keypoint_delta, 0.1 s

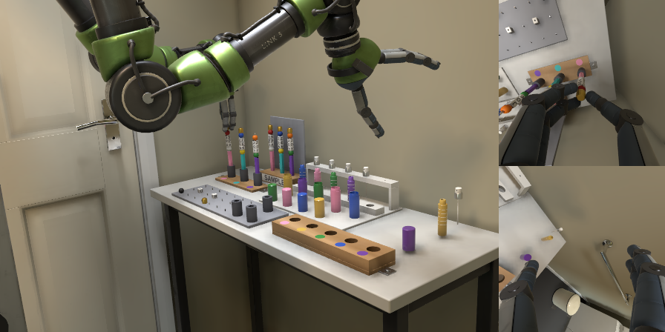R 267 116 927, 78 58 26, 61 -79 -5, 126, tips 0 -75 146, 12 74 147, -12 74 147. L -84 247 1553, 1 100 -1, -26 1 97, 9, tips 0 14 145, 12 -14 146, -12 -8 145. Base. Camera 416, -2 24 97, 100 7 0

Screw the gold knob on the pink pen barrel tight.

R500500500i500500500m500500500 L500499499481500496515500507i500500500m500496501 B500500500
